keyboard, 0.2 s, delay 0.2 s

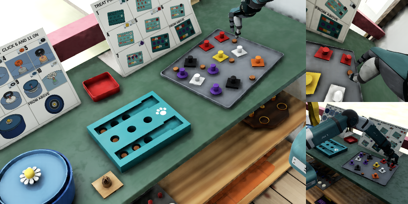R 246 908 1343, -7 100 -2, -19 0 98, 18, tips 15 24 124, 15 70 125, 6 44 74. Camera 1785, -6 68 73, 100 9 0

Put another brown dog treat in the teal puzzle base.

-
